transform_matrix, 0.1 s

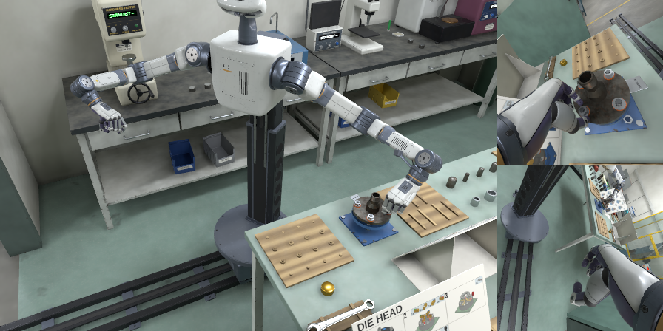R 440 -421 1018, 24 9 -97, -36 93 0, 22, tips 16 21 107, 17 72 108, 7 44 74, -10 40 66, -22 39 60. L 171 671 906, -4 -12 -99, -94 33 0, 14, tips 15 -26 125, 15 -67 126, 6 -43 73, -9 -40 65, -21 -39 59. Base. Camera 1307 775 1906, -67 -41 -61, -52 85 -1
right matrix: -0.903 -0.359 0.237 0.440 -0.349 0.933 0.086 -0.421 -0.252 -0.005 -0.968 1.018; gripper: 0.022; thumb: 0.016 0.021 0.107; index: 0.017 0.072 0.108; middle: 0.007 0.044 0.074; ring: -0.010 0.040 0.066; little: -0.022 0.039 0.060
left matrix: -0.328 -0.944 -0.039 0.171 -0.936 0.330 -0.121 0.671 0.127 -0.004 -0.992 0.906; gripper: 0.014; thumb: 0.015 -0.026 0.125; index: 0.015 -0.067 0.126; middle: 0.006 -0.043 0.073; ring: -0.009 -0.040 0.065; little: -0.021 -0.039 0.059
base: 0.000 0.000 0.000

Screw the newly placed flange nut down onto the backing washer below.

right matrix: -0.903 -0.359 0.237 0.440 -0.349 0.933 0.087 -0.421 -0.252 -0.004 -0.968 1.018; thumb: 0.016 0.022 0.107; index: 0.017 0.073 0.108; little: -0.021 0.039 0.060
left matrix: 0.010 -1.000 -0.003 0.170 -0.992 -0.009 -0.124 0.670 0.124 0.005 -0.992 0.906; index: 0.014 -0.067 0.125; ring: -0.009 -0.040 0.066
